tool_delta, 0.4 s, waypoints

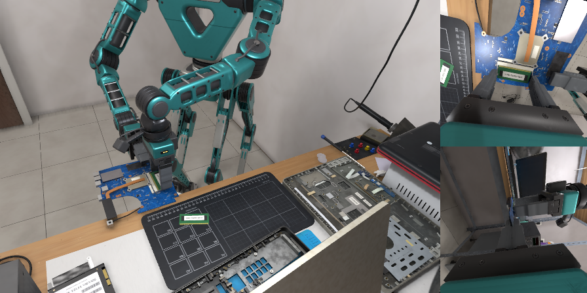R -188 562 639, 47 3 -88, 3 -100 -2, 4. L -133 545 570, 0 100 -2, -47 2 88, 69. Camera 1319, 2 62 79, 100 -4 0

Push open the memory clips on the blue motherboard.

R500501500501500500496 L499501502489499500501
